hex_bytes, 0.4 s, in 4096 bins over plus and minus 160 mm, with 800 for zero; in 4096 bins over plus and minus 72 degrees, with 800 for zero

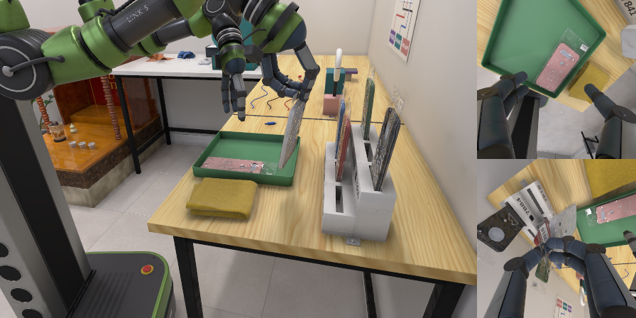R 97 161 546, 32 93 15, -81 19 56, 0, tips 0 -14 148, 12 -5 134, -12 -5 133. L -15 250 721, 3 99 -14, 25 -14 -96, 88, tips 0 53 145, 12 -52 147, -12 -52 146. Base. Camera 1203, -2 47 88, 100 4 0

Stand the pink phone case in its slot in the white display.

87E5698578BF8D867AFFF80080080080080080080080080077888E9878907EB9DC4D9800800800800800800800800800800800800
